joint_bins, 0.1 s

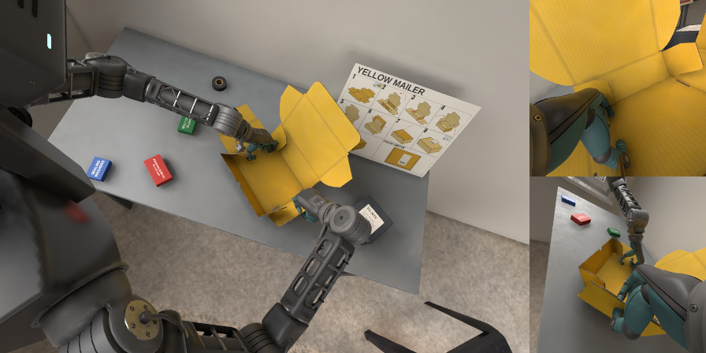R joints 23 39 -17 96 77 -90 -61, 501 -265 99, 0 -2 -100, 12 99 -2, 0, tips 16 31 108, 20 45 104, 6 44 69, -10 41 62. L joints 45 23 -72 86 31 -48 59, 558 -30 0, -8 -31 -95, -98 22 1, 31, tips 16 -16 107, 16 -79 108, 6 -44 74, -10 -40 66. Torso joints 311. Base. Camera 209 -273 913, 31 18 -93, 77 -62 14

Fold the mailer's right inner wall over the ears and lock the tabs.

138 124 116 131 115 121 141 0 127 128 127 128 128 128 128 128 127 128 129 128 128 128 128 128 128 128 128 82 127 128 129 128 128 128 128 128 128 128 128 128 128 128 128 128
